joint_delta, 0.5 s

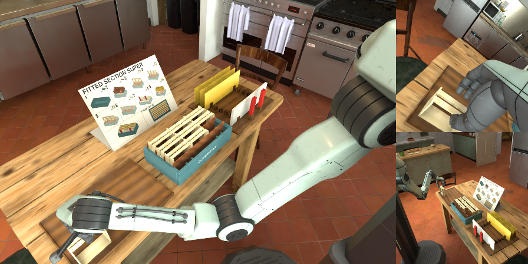R joints -83 31 87 -29 -92 44, 251 640 142, 2 1 -100, 85 52 2, 45, tips 19 24 149, 31 87 150, 8 88 150, -13 48 79. Torso joints 617. Base. Camera -170 447 871, 68 -25 -69, -32 -95 2

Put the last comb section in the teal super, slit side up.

R500489484501524513499t500500500i500500500m500500500r500500500 B500500500
